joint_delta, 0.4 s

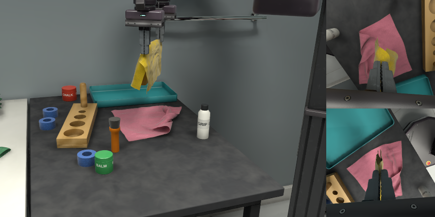R joints 93 14 -97 85 -84 4 57, 486 -14 275, -1 0 -100, -97 -25 1, 2. L joints 106 51 -112 116 -77 5 78, 428 216 275, 0 0 -100, 97 25 0, 1. Torso joints 875. Base. Camera -90 1183 487, 40 -85 -35, -90 -43 2

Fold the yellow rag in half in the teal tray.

R502504503515497497511502 L504508501514497497506502 B557514413
